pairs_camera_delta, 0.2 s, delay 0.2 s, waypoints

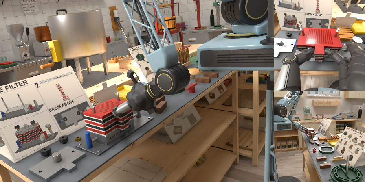R -56 70 936, -59 39 71, 64 -32 70, 30, tips 0 -27 175, 30 95 176, 0 26 178, -30 96 176. Base. Camera 472, -13 -94 -30

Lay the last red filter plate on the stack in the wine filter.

position x=+3 y=-19 z=-9 rotation rx=+0.1 ry=-0.1 rz=-0.1 grip=+16 thumb thumb_x=+0 thumb_y=-11 thumb_z=+0 index index_x=+0 index_y=+15 index_z=-8 middle middle_x=+0 middle_y=+10 middle_z=-1 ring ring_x=+0 ring_y=+15 ring_z=-8 | base forward=+0 left=+0 turn_left=+0.1
